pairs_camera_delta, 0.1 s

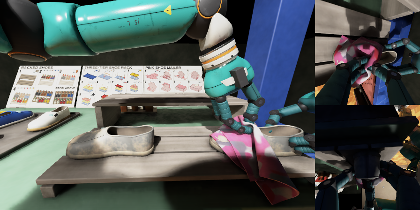R 289 69 259, -75 65 16, 2 26 -97, 47, tips 0 -32 145, 12 33 146, -12 32 146. L 191 42 249, 50 83 25, 87 -49 -9, 0, tips 0 7 146, 12 -5 147, -12 -4 148. Base. Head 0 15. Camera 203, 0 -97 -26

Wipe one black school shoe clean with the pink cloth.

R: position x=-1 y=+0 z=+0 rotation rx=+0.0 ry=+0.0 rz=-0.1 grip=-15 thumb thumb_x=+0 thumb_y=+24 thumb_z=-8 index index_x=+0 index_y=-21 index_z=-5 middle middle_x=+0 middle_y=-20 middle_z=-5 | L: position x=-38 y=+8 z=+5 rotation rx=+0.1 ry=+0.0 rz=-0.2 thumb thumb_x=+0 thumb_y=-27 thumb_z=-16 index index_x=+0 index_y=+19 index_z=-10 middle middle_x=+0 middle_y=+22 middle_z=-12 | base forward=+0 left=+0 turn_left=+0.0
